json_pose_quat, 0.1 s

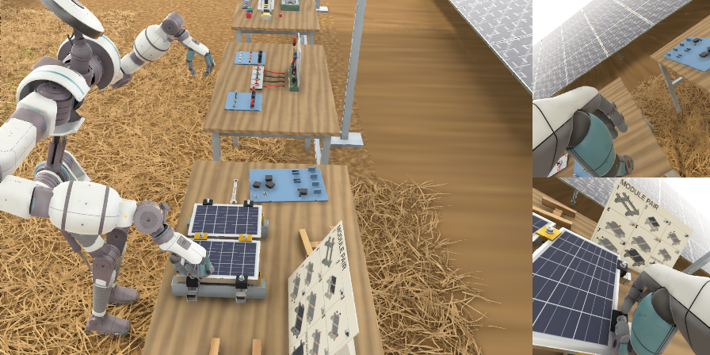R 576 -655 115, -1 -1 -100, 96 -26 0, 6, tips 24 39 133, 26 77 135, 8 54 92. L 444 524 291, 1 1 -100, -100 0 -1, 40, tips 21 -28 153, 33 -89 155, 9 -88 155. Base. Camera 807 -1739 1232, -1 83 -56, 100 3 2
{"right": {"position": [0.576, -0.655, 0.115], "rotation": [0.002, 0.795, 0.607, -0.005], "gripper": 0.006, "thumb": [0.024, 0.039, 0.133], "index": [0.026, 0.077, 0.135], "middle": [0.008, 0.054, 0.092]}, "left": {"position": [0.444, 0.524, 0.291], "rotation": [0.004, -0.706, 0.708, 0.000], "gripper": 0.040, "thumb": [0.021, -0.028, 0.153], "index": [0.033, -0.089, 0.155], "middle": [0.009, -0.088, 0.155]}, "base": [0.000, 0.000, 0.000]}

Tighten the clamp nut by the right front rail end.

{"right": {"position": [0.577, -0.656, 0.115], "rotation": [0.001, 0.712, 0.702, 0.001], "middle": [0.008, 0.055, 0.092]}, "left": {"position": [0.445, 0.524, 0.290], "rotation": [0.004, -0.706, 0.708, 0.001]}}
